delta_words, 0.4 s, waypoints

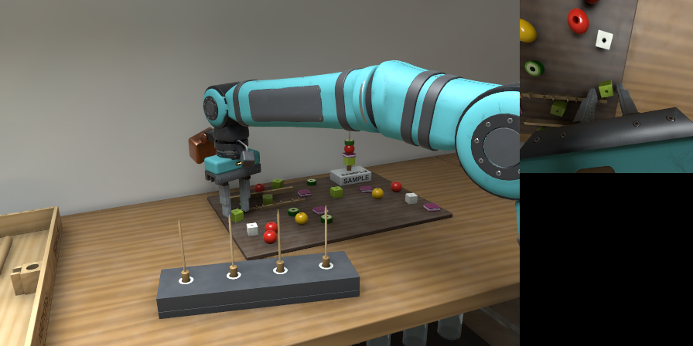R -70 381 897, 0 100 0, -79 0 -61, 36. Base. Camera 419, -2 32 95, 100 5 0

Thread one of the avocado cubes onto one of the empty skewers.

R down 5 B500500500
